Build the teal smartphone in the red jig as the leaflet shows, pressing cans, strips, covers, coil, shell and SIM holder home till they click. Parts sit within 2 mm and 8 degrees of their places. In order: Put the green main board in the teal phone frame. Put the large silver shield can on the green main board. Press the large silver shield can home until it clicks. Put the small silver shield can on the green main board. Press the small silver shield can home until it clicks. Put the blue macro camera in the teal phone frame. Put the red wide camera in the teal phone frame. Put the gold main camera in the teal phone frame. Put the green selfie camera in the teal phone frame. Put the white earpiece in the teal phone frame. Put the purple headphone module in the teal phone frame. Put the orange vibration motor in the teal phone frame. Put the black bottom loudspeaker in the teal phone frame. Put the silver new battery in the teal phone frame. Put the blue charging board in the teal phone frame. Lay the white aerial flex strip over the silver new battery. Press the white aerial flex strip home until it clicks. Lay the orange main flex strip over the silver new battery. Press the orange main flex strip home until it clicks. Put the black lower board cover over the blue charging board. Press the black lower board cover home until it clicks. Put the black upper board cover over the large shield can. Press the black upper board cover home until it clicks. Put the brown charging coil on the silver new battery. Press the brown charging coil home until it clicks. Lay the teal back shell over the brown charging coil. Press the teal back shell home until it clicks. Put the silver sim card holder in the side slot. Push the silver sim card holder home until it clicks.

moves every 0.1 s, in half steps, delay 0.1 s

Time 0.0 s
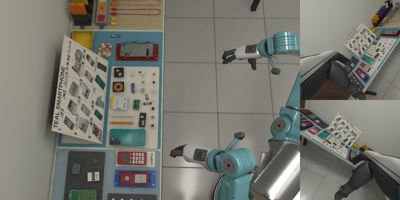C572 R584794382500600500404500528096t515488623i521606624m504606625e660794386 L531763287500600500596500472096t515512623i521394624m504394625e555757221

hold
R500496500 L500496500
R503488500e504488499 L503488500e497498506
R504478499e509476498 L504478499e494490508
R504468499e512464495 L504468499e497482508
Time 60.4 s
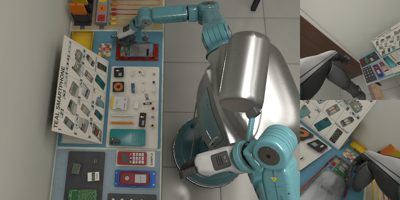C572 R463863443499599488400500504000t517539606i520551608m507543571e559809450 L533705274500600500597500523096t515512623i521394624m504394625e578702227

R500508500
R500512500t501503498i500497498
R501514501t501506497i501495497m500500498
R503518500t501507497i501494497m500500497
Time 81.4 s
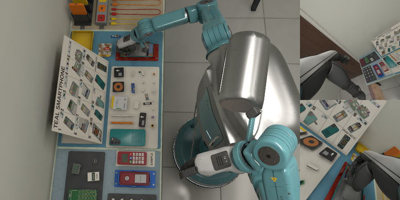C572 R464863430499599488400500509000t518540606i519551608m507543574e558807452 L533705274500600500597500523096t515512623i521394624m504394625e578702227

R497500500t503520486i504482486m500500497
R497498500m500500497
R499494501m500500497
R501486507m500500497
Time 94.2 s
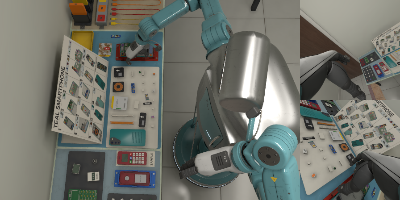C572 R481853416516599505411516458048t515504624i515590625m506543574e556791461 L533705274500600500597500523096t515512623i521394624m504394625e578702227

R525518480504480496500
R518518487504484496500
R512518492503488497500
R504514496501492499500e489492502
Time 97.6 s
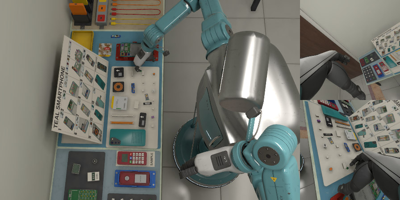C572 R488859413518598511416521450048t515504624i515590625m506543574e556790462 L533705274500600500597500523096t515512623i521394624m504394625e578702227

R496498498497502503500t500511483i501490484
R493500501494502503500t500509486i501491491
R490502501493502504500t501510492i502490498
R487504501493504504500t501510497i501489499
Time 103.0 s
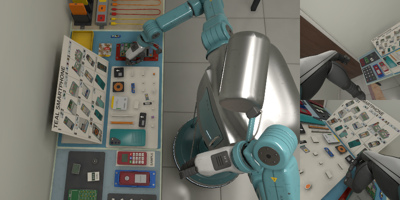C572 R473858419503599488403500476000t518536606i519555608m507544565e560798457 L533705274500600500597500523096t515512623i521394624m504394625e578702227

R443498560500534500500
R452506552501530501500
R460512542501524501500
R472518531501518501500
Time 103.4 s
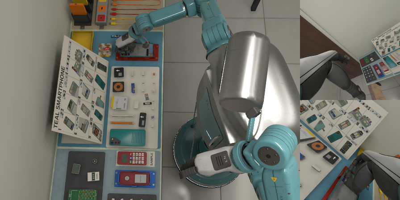C572 R462858431500599487400500500000t518536606i519555608m507544565e555802455 L533705274500600500597500523096t515512623i521394624m504394625e578702227

R481520520501514501500
R491518511500510500500
R496512504500506500500
hold
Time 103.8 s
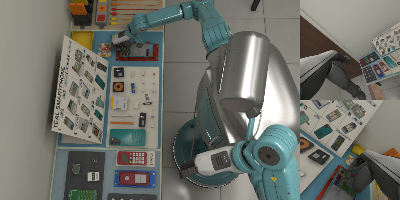C572 R458861435499599487400500509000t518536606i519555608m507544565e553804453 L533705274500600500597500523096t515512623i521394624m504394625e578702227

hold
hold
R501506499503504500500
R501510499503508500500
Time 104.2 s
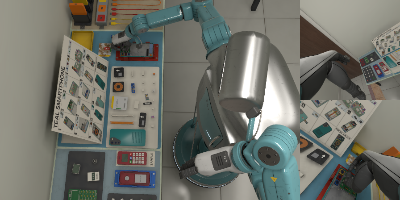C572 R458862435499599487401500510000t518536606i519555608m507544565e553805453 L533705274500600500597500523096t515512623i521394624m504394625e578702227

hold
R500504500500502500500
hold
hold
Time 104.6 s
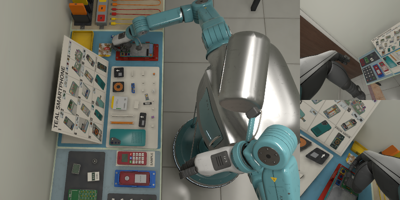C572 R458863435498599488401500514000t518536606i519555608m507544565e554807452 L533705274500600500597500523096t515512623i521394624m504394625e578702227

hold
Rt500502499i500499499
Rt499500500i500499500
R501498501t500499500i500501500
R501492501t500498500i500502500
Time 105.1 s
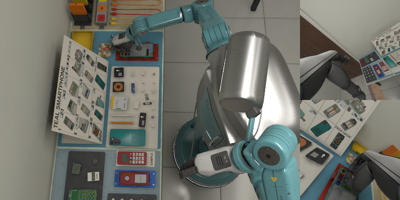C572 R458863435498599488401500514000t517536607i519555608m507544565e554806452 L533705274500600500597500523096t515512623i521394624m504394625e578702227

R501486504
R501482507t501500500i499502500m500500504
R501482510t500501500m500500506
R500486508m500500506
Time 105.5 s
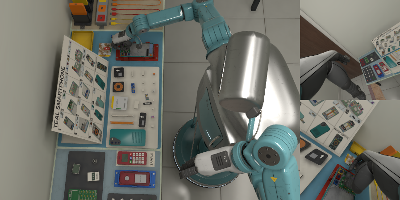C572 R458860436498599488401500514000t518535606i518558608m507543569e554805453 L533705274500600500597500523096t515512623i521394624m504394625e578702227

R500492506m500500505
Rm500500502
Rm500500502
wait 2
R506492495t500499500i500501500
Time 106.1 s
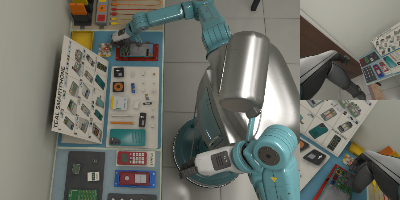C572 R458859437498599488401500514000t517536606i518558608m507543574e554804454 L533705274500600500597500523096t515512623i521394624m504394625e578702227

R512482484
R526480466500502500500
R538482449
R553486433500502500500
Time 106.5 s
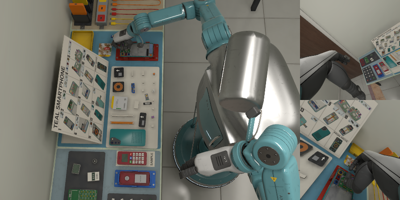C572 R462856432498599489401500514001t517535606i518559608m507543574e558805453 L533705274500600500597500523096t515512623i521394624m504394625e578702227

R563492421500504500500
R566498415
R565502414499502499500
R565508414499504499500
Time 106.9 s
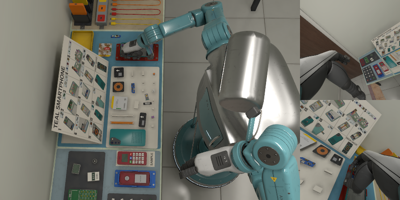C572 R475854415498599489401499517001t517535606i518559608m507543574e567811447 L533705274500600500597500523096t515512623i521394624m504394625e578702227

R566510415
R562512419500502500500
R557516426499502499500
R548520437499502499500e532520460
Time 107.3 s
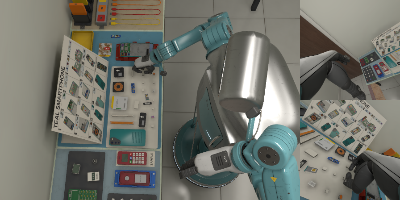C572 R488856397497599489402500519001t517535606i518559608m507543574e576818437 L533705274500600500597500523096t515512623i521394624m504394625e578702227

R539520448500502500500e529514466
R530520462
R523520471
R512518484
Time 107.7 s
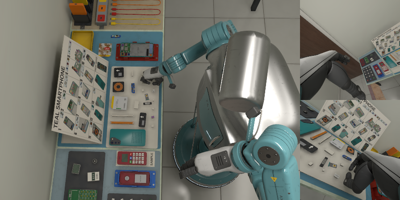C572 R496860387497599489402499520001t517535606i518559608m507543574e581821430 L533705274500600500597500523096t515512623i521394624m504394625e578702227

R505514493
hold
hold
R501500501
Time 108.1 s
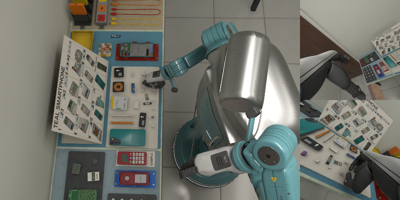C572 R497862385497599488402500520001t517535606i518559608m507543574e582821429 L533705274500600500597500523096t515512623i521394624m504394625e578702227

hold
R500502500500502500500
R499508493
R499516487
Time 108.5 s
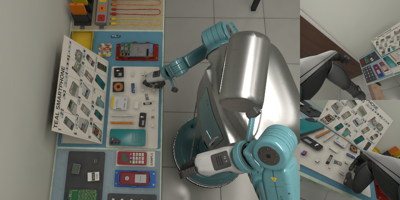C572 R497863385497599488402500521001t517535606i518559608m507543574e582822428 L533705274500600500597500523096t515512623i521394624m504394625e578702227

R499522487
R499524490
R500516494
R500508497
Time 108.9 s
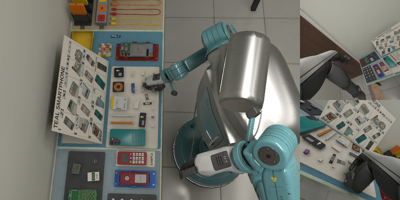C572 R497867383497599488402500521001t517535606i518559608m507543574e583823426 L533705274500600500597500523096t515512623i521394624m504394625e578702227

hold
R500502500499502501500
hold
R500500500
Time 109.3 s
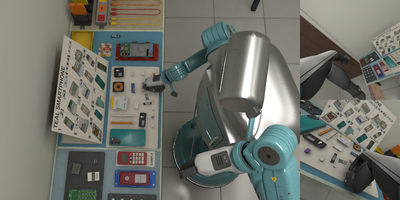C572 R497868382497599488402500522001t517535606i518559608m507543574e583823425 L533705274500600500597500523096t515512623i521394624m504394625e578702227

Rt500503500i500497500
Rt500505500i500495500
Ri501495500
Rt500498499i500499499
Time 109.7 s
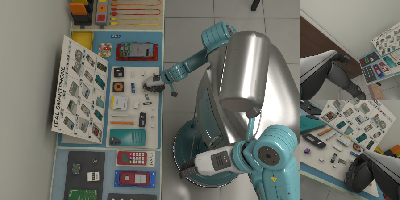C572 R497868382497599488402499522000t517537607i518557609m507543574e583823425 L533705274500600500597500523096t515512623i521394624m504394625e578702227

Rt501501498i501497498m500500499
Rt501502497i501496497m500500497
hold
R500498500t500504498m500500497
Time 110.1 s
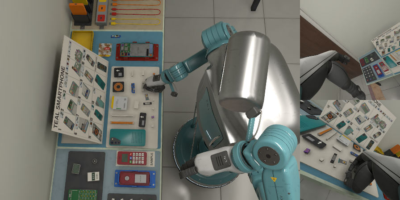C572 R497868382497599488402499522000t518536606i519556608m507543572e583823425 L533705274500600500597500523096t515512623i521394624m504394625e578702227

R500492500m500500497
R500484500m500500497
R500478500m500500497
R500480500
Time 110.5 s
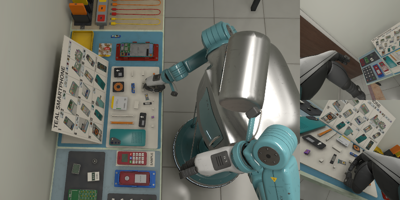C572 R497866382497599488402499522000t518536606i519556608m507544568e583823426 L533705274500600500597500523096t515512623i521394624m504394625e578702227

R500484500m500500497
hold
hold
hold
